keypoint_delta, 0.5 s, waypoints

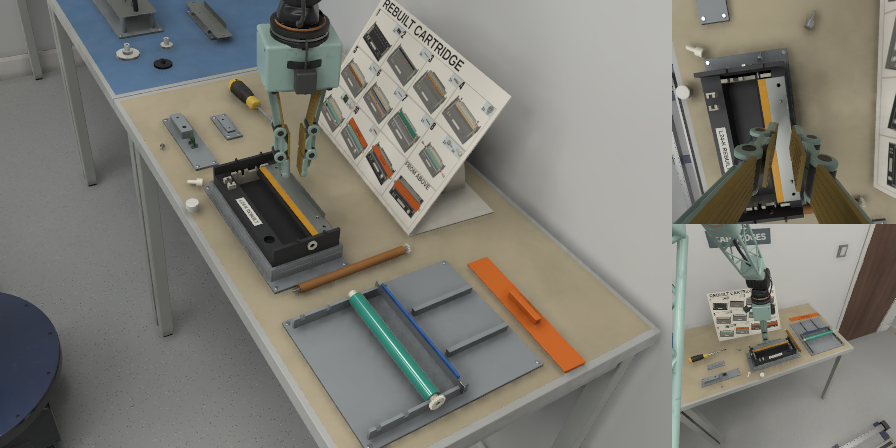R -13 711 961, 1 100 -1, 97 -1 26, 18. Base. Camera 818, 6 66 75, 100 -8 0

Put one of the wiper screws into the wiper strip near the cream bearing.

R444496541499500523494500469 B500500500
